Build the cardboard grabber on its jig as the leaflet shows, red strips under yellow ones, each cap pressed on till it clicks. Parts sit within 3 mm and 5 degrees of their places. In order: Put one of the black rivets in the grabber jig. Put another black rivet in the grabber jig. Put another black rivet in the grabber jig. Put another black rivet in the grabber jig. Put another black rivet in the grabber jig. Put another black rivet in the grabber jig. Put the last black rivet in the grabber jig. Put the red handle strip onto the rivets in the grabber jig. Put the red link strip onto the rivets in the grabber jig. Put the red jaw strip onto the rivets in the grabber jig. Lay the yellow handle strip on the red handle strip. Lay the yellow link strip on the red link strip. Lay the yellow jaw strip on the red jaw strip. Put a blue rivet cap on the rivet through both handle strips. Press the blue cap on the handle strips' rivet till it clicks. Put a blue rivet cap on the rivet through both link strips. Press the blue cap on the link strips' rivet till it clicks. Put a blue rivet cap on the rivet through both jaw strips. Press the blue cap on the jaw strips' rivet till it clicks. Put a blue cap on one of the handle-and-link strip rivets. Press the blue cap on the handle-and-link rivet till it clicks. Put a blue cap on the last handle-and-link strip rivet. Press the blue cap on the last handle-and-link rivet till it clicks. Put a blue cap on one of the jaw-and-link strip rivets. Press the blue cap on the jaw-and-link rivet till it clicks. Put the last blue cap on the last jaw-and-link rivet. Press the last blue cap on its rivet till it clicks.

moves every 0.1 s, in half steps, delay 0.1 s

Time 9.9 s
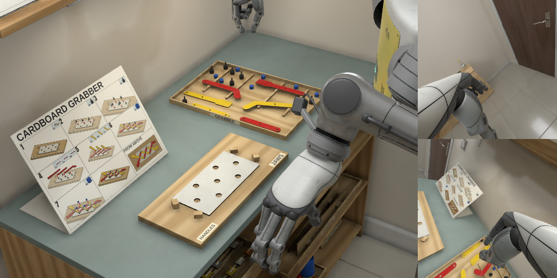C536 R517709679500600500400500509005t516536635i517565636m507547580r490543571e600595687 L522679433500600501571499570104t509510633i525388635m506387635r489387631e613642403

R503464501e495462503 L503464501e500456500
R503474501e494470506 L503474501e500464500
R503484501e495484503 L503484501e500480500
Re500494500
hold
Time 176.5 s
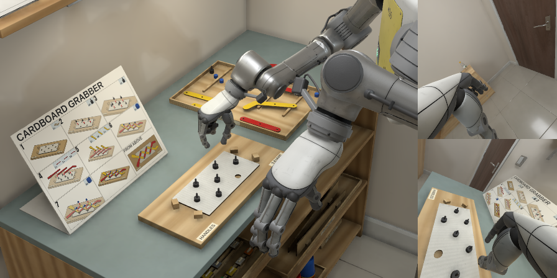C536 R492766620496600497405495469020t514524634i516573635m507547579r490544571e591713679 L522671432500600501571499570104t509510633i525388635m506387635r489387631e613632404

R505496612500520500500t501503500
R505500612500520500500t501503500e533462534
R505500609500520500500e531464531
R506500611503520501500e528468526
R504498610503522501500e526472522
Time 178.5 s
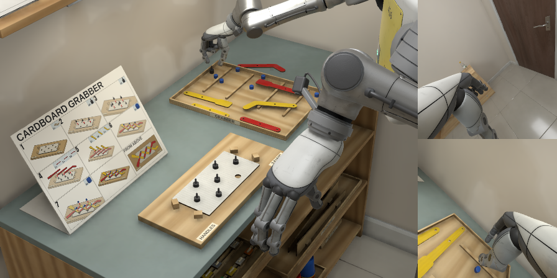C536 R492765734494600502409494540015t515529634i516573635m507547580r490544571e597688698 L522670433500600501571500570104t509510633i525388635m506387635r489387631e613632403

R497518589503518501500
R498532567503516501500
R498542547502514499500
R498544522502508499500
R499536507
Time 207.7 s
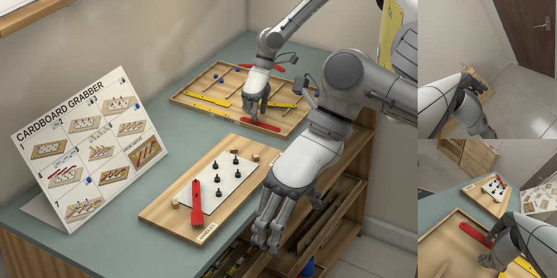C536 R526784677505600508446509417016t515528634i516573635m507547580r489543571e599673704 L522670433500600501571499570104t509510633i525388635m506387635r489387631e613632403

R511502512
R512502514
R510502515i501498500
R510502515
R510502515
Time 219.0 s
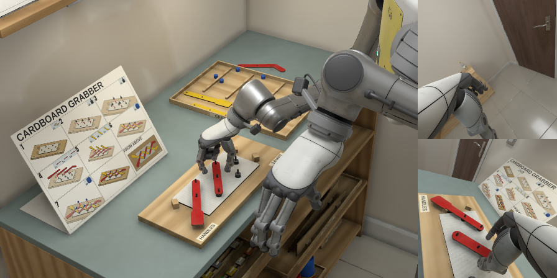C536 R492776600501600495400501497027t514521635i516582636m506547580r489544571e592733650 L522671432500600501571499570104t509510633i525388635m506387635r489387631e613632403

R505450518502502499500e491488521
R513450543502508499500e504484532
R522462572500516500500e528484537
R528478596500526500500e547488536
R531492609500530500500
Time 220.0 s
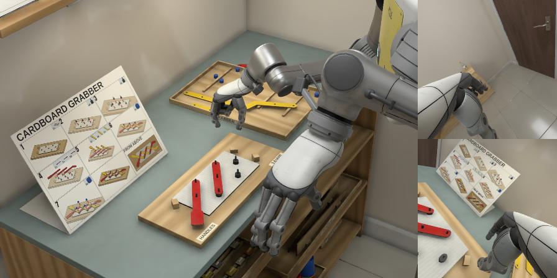C536 R502765639500600495405501533027t514521635i516582636m506547580r489544571e608726663 L522671432500600501571499570104t509510633i525388635m506387635r489387631e613632403

R532500611502532499500e538480523
R532500611502532499500e534482520
R529498610503530501500
R529500610504530500500
R529500610502532499500
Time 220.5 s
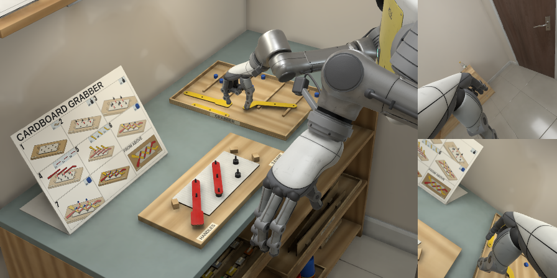C536 R510765668498600496418501557027t514521635i516582636m506547580r489544571e618721668 L522671432500600501571499570104t509510633i525388635m506387635r489387631e613632403

R529500610502532499500
R529498610502530499500e513484516
R530498612503530498500e510484517
R529498610504532500500e505486513
R529498610503532501500
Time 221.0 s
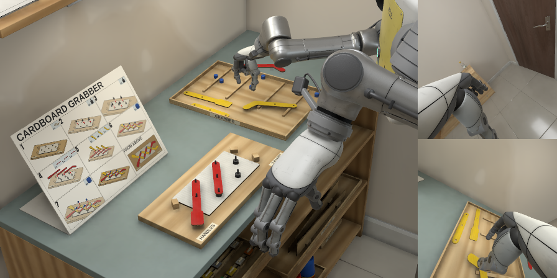C536 R517765696499600498437501577027t514521635i516582636m506547580r489544571e623718672 L522671433500600501571499570104t509510633i525388635m506387635r489387631e613632403

R531498609502532499500
R531500609502530499500
R529500610503530501500
R528498608503530501500e481488520
R529498610503532498500e474486523
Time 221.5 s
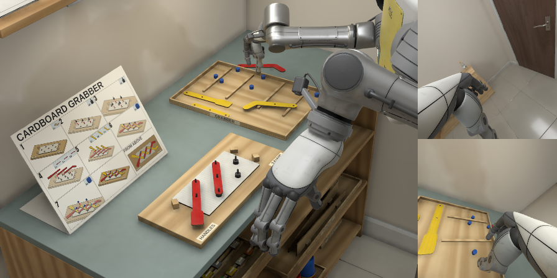C536 R525765724498600498460501592027t514521635i516582636m506547580r489544571e621715675 L522670433500600501571499570104t509510633i525388635m506387635r489387631e613632403

R529498610503532498500e469486522
R529500610502532499500e463486520
R528500608502532499500
R527512602502530499500
R524530589503528498500
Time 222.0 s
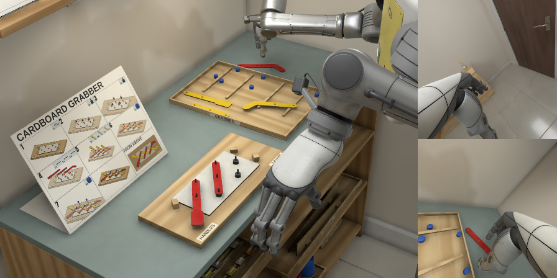C536 R532765753499600499487501599027t514521635i516582636m506547580r489544571e613711681 L522670433500600501571499570104t509510633i525388635m506387635r489387631e613632403

R519546567503526498500
R510556543502522499500
R504554520502514499500
R501544506
R501528497
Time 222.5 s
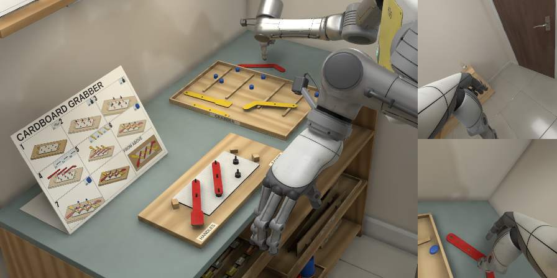C536 R536778766500600499506501600027t514521635i516582636m506547580r489544571e600711681 L522670433500600500571499570104t509510633i525388635m506387635r489387631e613632403

R501512497503500501500
hold
hold
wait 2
R501498497
hold
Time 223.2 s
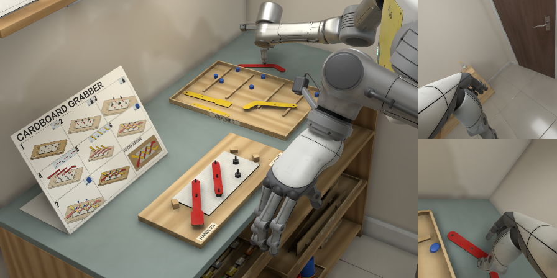C536 R536781766500600500506500600027t514521635i516582636m506547580r489544571e598712680 L522670433500600500571500570104t509510633i525388635m506387635r489387631e613632403

R503498496
hold
hold
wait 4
R497510499t501505500i500496500
R493522499498500501500t501506500i500495500
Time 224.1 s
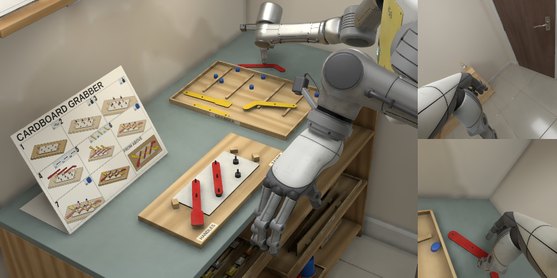C536 R536781765500600500506500600027t514521635i516582636m506547580r489544571e598713680 L522670433500600500571500570104t509510633i525388635m506387635r489387631e613632403

R495528498t501507500i500495500
R497522499t501506500i500495500
R502516499t501505500i500495500
R502508499t501505500i500495500
Rt501505500i500494500
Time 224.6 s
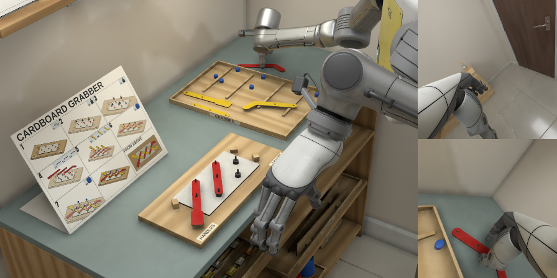C536 R534786765500600500506500600016t515529635i517575636m506547580r489544571e594713679 L522670433500600500571499570104t509510633i525388635m506387635r489387631e613632403

R502500499t501505500i500495500
Rt501505500i500494500
Rt501505500i500494500
Rt501505500i500493500
Rt501505500
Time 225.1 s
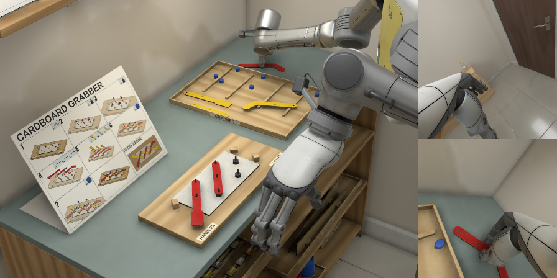C536 R534787765500600500506500600005t516537635i517568636m506547580r489544571e594713679 L522670433500600500571499570104t509510633i525388635m506387635r489387631e613632403

Rt500504498i500494498m500500499
Rt500507497i501492497m500500497r500500498
Rt501510497i502489497r500500497
Ri501492498m500500497
R502498499t501509498i502491498m500500497r500500497
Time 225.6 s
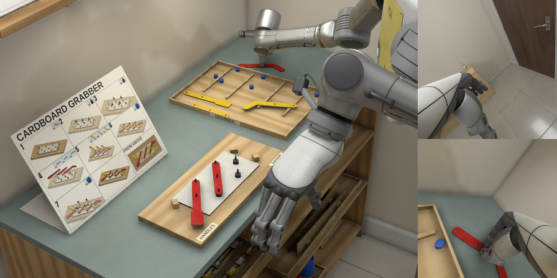C536 R534787765500600500506500600000t517541634i517562635m506548578r489544569e594713679 L522670433500600501571499570104t509510633i525388635m506387635r489387631e613632403

R502480499t501510497i502490497m500500497r500500497
R502458499500496500500t501511496i502489496m500500497e528490514
R502430495500486500500t501511496m500500497r500501497
R502414483500476500500
R494414456499470503500t501511496m500500497r500501497
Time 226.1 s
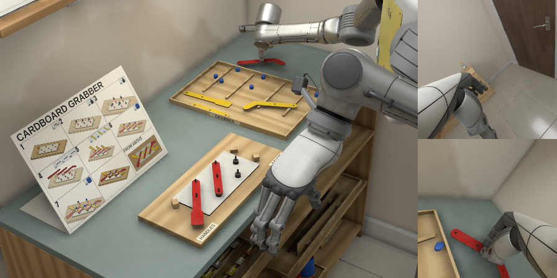C536 R534779765500600500502500600000t517541634i518561635m507548574r489544565e599712681 L522670433500600500571499570104t509510633i525388635m506387635r489387631e613632403

R487428427498466501500
R483456404498466501500t501511496m500500497r500501497e567498493
R481482392498466501500e558504486
R480498385498464501500t501511496m500500497r500501498e551510481
R480500385497464502500e542510481
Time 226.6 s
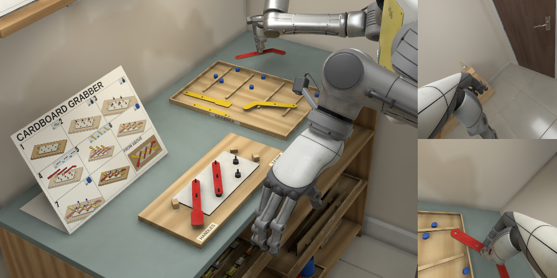C536 R531765746499600500474499597000t517541634i518561635m507548570r489546561e617710681 L522670433500600500571499570104t509510633i525388635m506387635r489387631e613632403

R480500385497464502500e536508482
R480500385497466502500e531506485
R481500387497466502500
R479500388498464501500
R478500386498464501500
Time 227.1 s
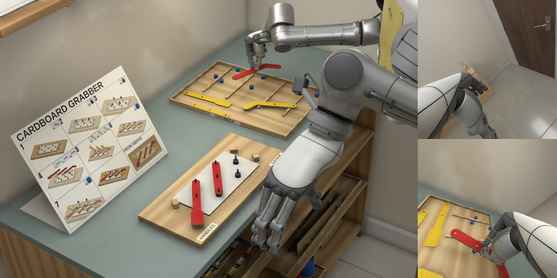C536 R525765717498600499446500584000t517541634i518561635m507548568r489546560e626713676 L522670433500600500571499570104t509510633i525388635m506387635r489387631e613632403

R478500386496464500500
R481500387496464500500
R479500388497464502500e500504496
R478500386497466502500e495504496
R478498386497466502500e489506497
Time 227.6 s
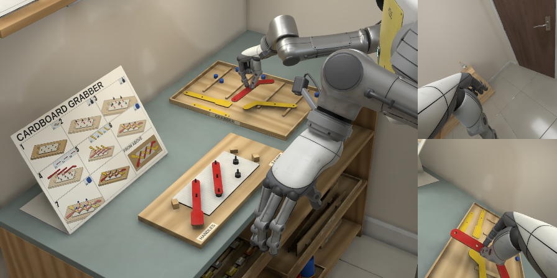C536 R519765689498600497423500564000t517541634i518561635m507548568r489546560e628715673 L522670433500600500571499570104t509510633i525388635m506387635r489387631e613632403

R479498388498466501500
R479500388498464501500
R479500388496464500500
R479500388496464500500
R479498388497466499500
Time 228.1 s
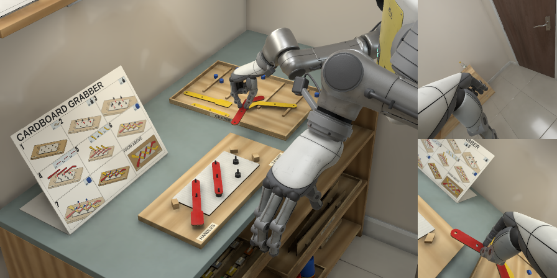C536 R513765660499600496407501538000t517541634i518561635m507548568r489546560e623718671 L522671432500600501571499570104t509510633i525388635m506387635r489387631e613632403

R479498388498466501500
R480500394497466502500
R481504401496468500500e455512493
R485512415497472499500
R488520433498478501500
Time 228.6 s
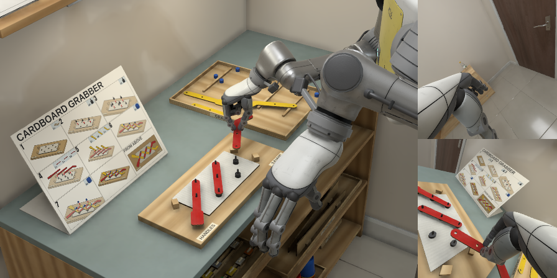C536 R507765632500600494400501509000t517541634i518561635m507548568r489546560e613722668 L522671432500600501571499570104t509510633i525388635m506387635r489387631e613632403

R493526458498486501500
R496528477
R500518491
hold
hold
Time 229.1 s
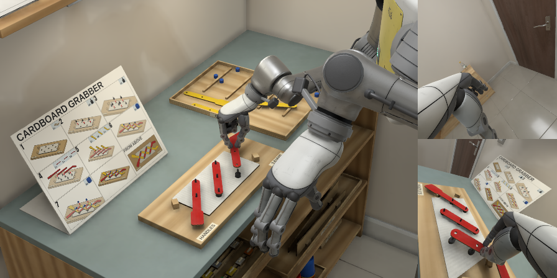C536 R505771621501600494400501498000t517541634i518561635m507548568r489546560e608725665 L522671432500600501571499570104t509510633i525388635m506387635r489387631e613632403

hold
hold
hold
R502500503
R503500505
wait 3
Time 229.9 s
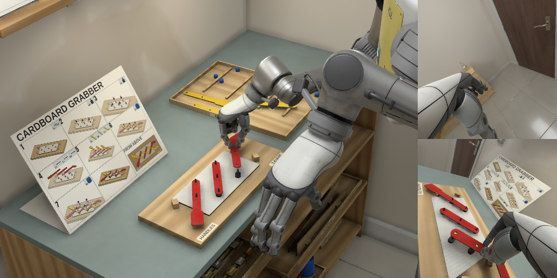C536 R505771622501600494400501498000t517541634i518561635m507548568r489546560e609725665 L522671432500600501571499570104t509510633i525388635m506387635r489387631e613632403

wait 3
R504506500
R506512499501500502500
R503514498
R502510499
R501512502
R502514503
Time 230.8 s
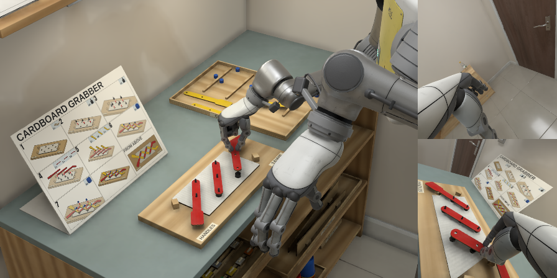C536 R506774621500600494400500498000t517541634i518561635m507548568r489546560e610726663 L522671432500600501571499570104t509510633i525388635m506387635r489387631e613632403

R504516503
R503516501
R503512501
hold
hold
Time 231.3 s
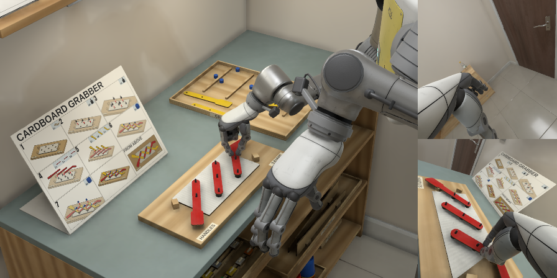C536 R506777621500600495400500498000t517541634i518561635m507548568r489546560e610727662 L522671432500600501571499570104t509510633i525388635m506387635r489387631e613632403

R501498502t501511497i501490497m500501500r500501500
Rt500504498i500497498m500500502r500500503
R501496502t498490500i499510500m500500505r500497506
Rt497480500i499519500m500500507r500499508
Rt497479501i499521501m500499505r500499506
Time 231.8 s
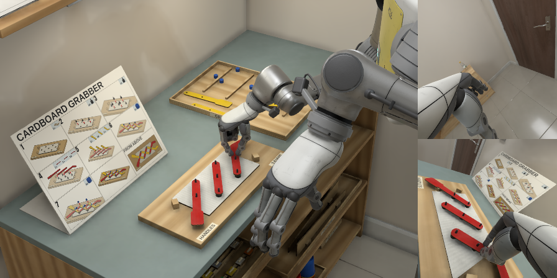C536 R506777621500600494400500498000t517540634i518561635m507548570r489545563e610727662 L522671432500600501571499570104t509510633i525388635m506387635r489387631e613632403

Rt498486500i499513500m500500503r500499506
R503492501t499495500m500500502
R501482502m500500505
R501468502
R501456506
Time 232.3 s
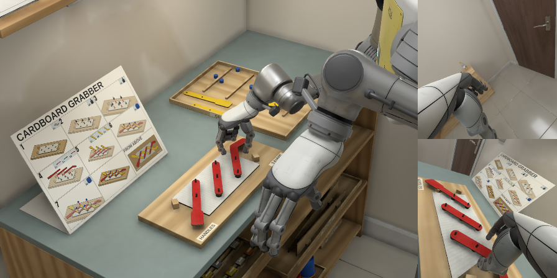C536 R505776621500600494400500498028t514520634i516581635m507548577r489543571e610726663 L522671432500600501571499570104t509510633i525388635m506387635r489387631e613632403

R500452521500506500500
R495456537500514500500
R493470550500526500500
R492482555500534500500
R491494558502538499500e503510485
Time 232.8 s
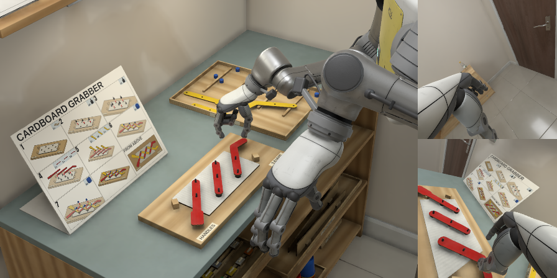C536 R504765628500600494400500508028t514520634i516581635m507547580r489543571e610725665 L522671432500600501571499570104t509510633i525388635m506387635r489387631e613632403

R491498558503538501500e499512482
R491498558503540501500e497514479
R493500557502540499500
R492500559502538499500
R491500558502538499500
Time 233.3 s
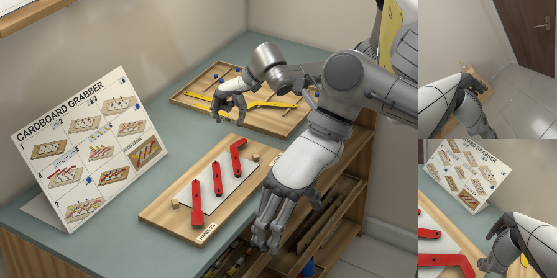C536 R502765641498600495407500538028t514520634i516581635m507547580r489543571e609728661 L522671432500600501571499570104t509510633i525388635m506387635r489387631e613632403

R491500558503538501500
R491498558503538501500
R491498558502538499500
R491500558502540499500
R492500555502540499500e467506486
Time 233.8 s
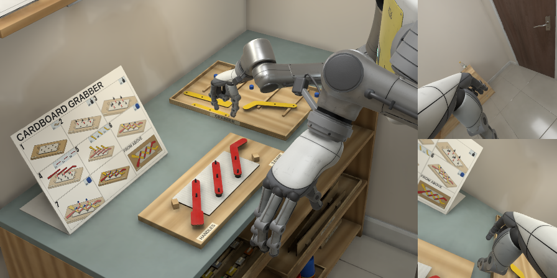C536 R499765657497600496428501569028t514520634i516581635m507547580r489543571e605731655 L522671432500600501571499570104t509510633i525388635m506387635r489387631e613632403

R490498556502538499500
R491498558502538499500
R491498558502538499500
R491498558502538499500
R491500558502538499500
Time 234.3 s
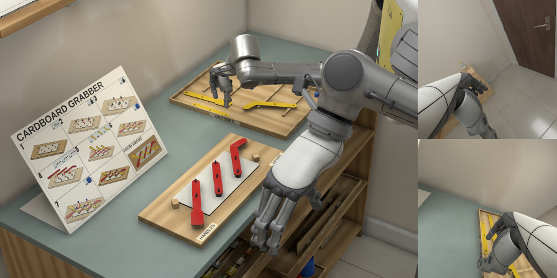C536 R497765672497600498455501589028t514520634i516581635m507547580r489543571e596732652 L522671432500600501571499570104t509510633i525388635m506387635r489387631e613632403

R491500558502538499500
R493498557502538499500
R491498558502538499500e449490503
R491498558502538499500e446486505
R489500559502538499500e445484503
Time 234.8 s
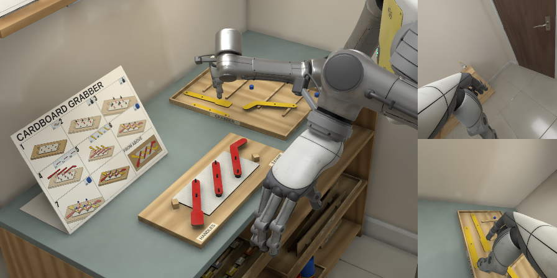C536 R494765685498600499485501599028t514520634i516581635m507547580r489543571e584731651 L522671432500600501571499570104t509510633i525388635m506387635r489387631e613632404

R491500558502538499500e442482502
R490506556502538499500e443482504
R492512555502538499500
R493524550500538500500
R494534542500538500500
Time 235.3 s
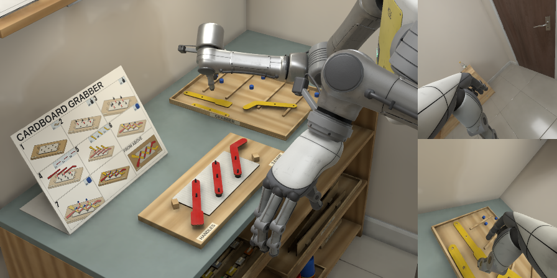C536 R491767701499600500522500598028t514520634i516581635m507547580r489543571e570727652 L522671432500600501571499570104t509510633i525388635m506387635r489387631e613632404

R497544531500538500500
R498548522502536499500
R500546512502524499500
R500536504
R503520501
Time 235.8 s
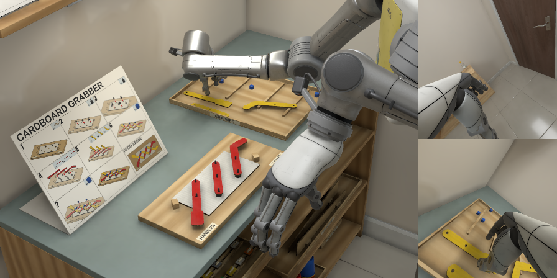C536 R490777708500600500550500587028t514520634i516581635m507547580r489543571e557721650 L522671432500600501571499570104t509510633i525388635m506387635r489387631e614632404

hold
hold
hold
hold
hold
hold
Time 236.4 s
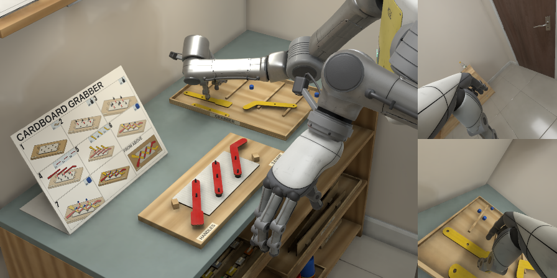C536 R490780708500600500551500586028t514520634i516581635m507547580r489543571e557721649 L522671432500600501571499570104t509510633i525388635m506387635r489387631e613632404

hold
R495510503t501504500i500497500
R490520506500498500500t501506500i500496500
R491522505
R497518502t501505500i500496500
R500512500t501504500i500496500
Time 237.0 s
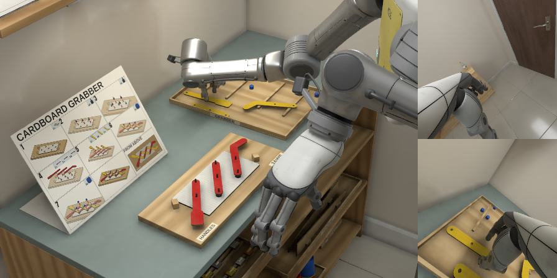C536 R488784709500600500550500586021t514525634i516578635m507547580r489543571e554720649 L522671432500600501571499570104t509510633i525388635m506387635r489387631e613632404

R503506501t501504500i500496500
R503502501t501504500i500496500
Rt501504500i500496500
Rt501504500i500496500
R503500501t501504500i500496500
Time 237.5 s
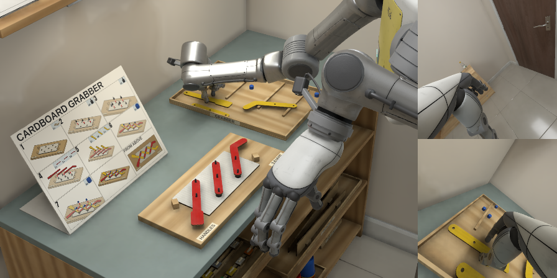C536 R488786709500600500550500586013t515531634i517573635m507547580r489543571e553720649 L522670432500600501571499570104t509510633i525388635m506387635r489387631e614632404

Rt501504500i500496500
Rt501504500i500496500
Rt501504500i500496500
Rt501504500i500496500
Rt500500499i500499500
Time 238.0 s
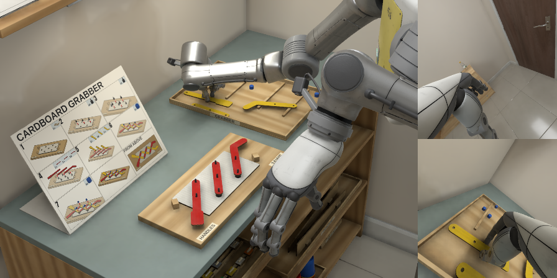C536 R488786709500600500550500586005t516536634i517568635m507547580r489543571e553720649 L522671432500600501571499570104t509510633i525388635m506387635r489387631e614632404

Rt500504499i500496499r500500499
Rt500506498i501493498m500500497r500501497
Rt500507498i501494498r500500497
Rt500506498i501494498m500500496r500500497
Rt500505499i501496499m500500497r500500497
Rt500506498i501495498m500500497r500500497
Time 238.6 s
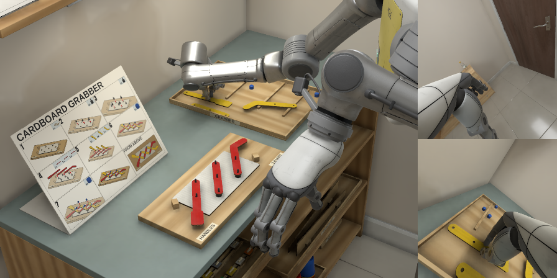C536 R488786709500600500550500586000t517541633i517562634m507548576r489543568e553720649 L522671432500600501571499570104t509510633i525388635m506387635r489387631e613632404

Rt500507498i501493498m500500497r500500497
Rt500507498m500500497r500501497
Rt500507498m500500497r500501497
Rt500507498m500500497r500501497
R503490501t500507498m500500497
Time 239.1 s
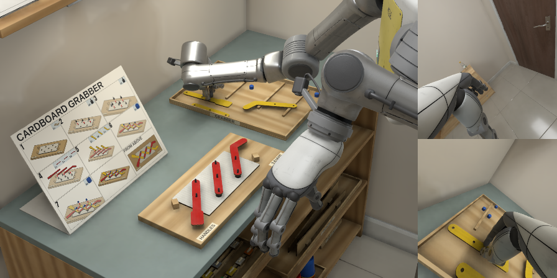C536 R488786709500600500550500586000t517541633i518562634m507548572r489544563e553720649 L522671432500600501571499570104t509510633i525388635m506387635r489387631e613632404

R503472501498496501500t500507498m500500497r500501498
R502454499498488501500t500507498m500501497
R502448499500476500500t500507497r500502499
R502450495500466500500t500507497
R501450490500460500500t500507497e548512521
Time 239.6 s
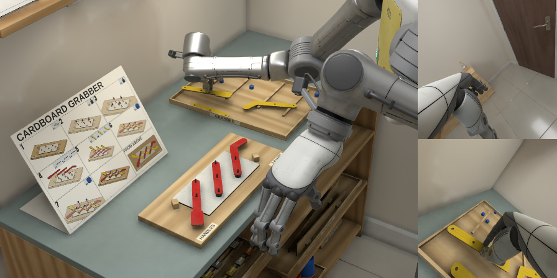C536 R488777708500600500540500592000t517541633i518562634m507549568r489546561e558722650 L522671432500600501571499570104t509510633i525388635m506387635r489387631e614632404

R501454481500460500500e547512519
R499460473500462500500e543512512
R498468464498462501500
R497476458498460501500
R497484454498460501500
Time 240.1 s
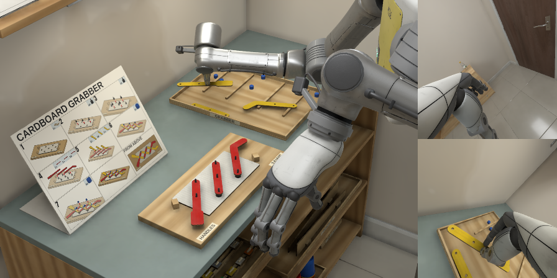C536 R487766702499600500506500600000t517541633i518562634m507549568r489547561e570725654 L522671432500600501571499570104t509510633i525388635m506387635r489387631e613632404

R496490452498462501500
R498496451498462501500
R496500452499462503500
R499500453498462501500e535504510
R496498452498462501500
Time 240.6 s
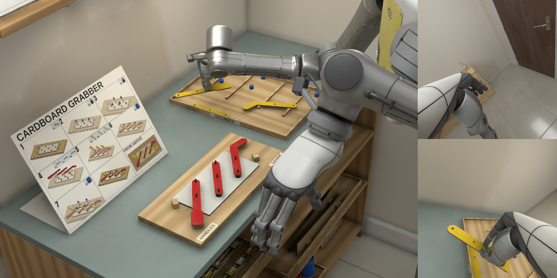C536 R486765689499600500471500596000t517541633i518562634m507549568r489547561e580729654 L522671432500600501571499570104t509510633i525388635m506387635r489387631e613632404

R496498452498460501500
R496500452498460501500
R497500454498462501500
R497500454498462501500
R499500453498462501500
